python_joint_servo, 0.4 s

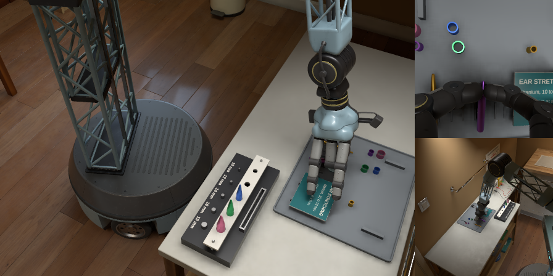R joints 31 65 -4 97 -4 -2 86, 668 -438 34, 25 -24 -94, -43 -90 11, 0, tips 0 -14 158, 30 119 162, 0 9 160, -30 118 162. Torso joints 666. Base. Camera 406 -1126 881, -7 66 -75, 100 10 0
arm.servo_j([0.544, 1.135, -0.078, 1.692, -0.075, -0.028, 1.508])
arm.gripper.move(0.000)
arm.move_thumb(0.000, -0.014, 0.158)
arm.move_index(0.030, 0.119, 0.162)
arm.move_middle(0.000, 0.009, 0.160)
arm.move_ring(-0.030, 0.118, 0.162)
torso.move(0.666)
base.move(0.000, 0.000, 0.000)

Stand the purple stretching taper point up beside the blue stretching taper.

arm.servo_j([0.598, 1.125, -0.049, 1.930, -0.093, -0.629, 1.519])
arm.move_thumb(0.000, -0.008, 0.155)
arm.move_index(0.030, 0.106, 0.171)
arm.move_middle(0.000, 0.001, 0.156)
arm.move_ring(-0.030, 0.105, 0.171)
